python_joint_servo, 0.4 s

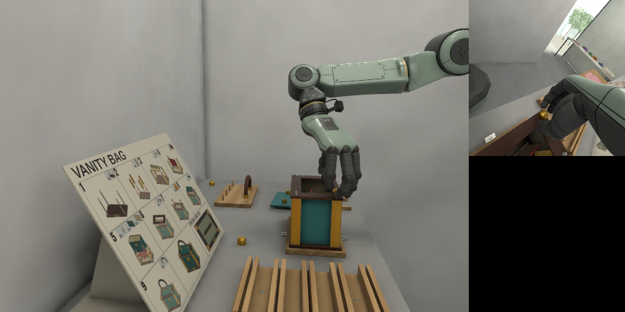R joints -6 50 35 34 -101 -112, 671 165 156, 0 -1 -100, -51 86 0, 27, tips 19 33 149, 31 79 150, 8 79 149, -13 49 79. Torso joints 784. Base. Camera 746 968 373, 19 -97 -18, -98 -19 -1
arm.servo_j([-0.105, 0.879, 0.618, 0.586, -1.765, -1.960])
arm.gripper.move(0.027)
arm.move_thumb(0.019, 0.033, 0.149)
arm.move_index(0.031, 0.079, 0.150)
arm.move_middle(0.008, 0.079, 0.149)
arm.move_ring(-0.013, 0.049, 0.079)
torso.move(0.784)
base.move(0.000, 0.000, 0.000)

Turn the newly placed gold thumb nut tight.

arm.servo_j([-0.105, 0.876, 0.624, 0.586, -1.766, -1.955])
arm.gripper.move(0.021)
arm.move_thumb(0.019, 0.037, 0.149)
arm.move_index(0.031, 0.075, 0.150)
arm.move_middle(0.008, 0.076, 0.149)
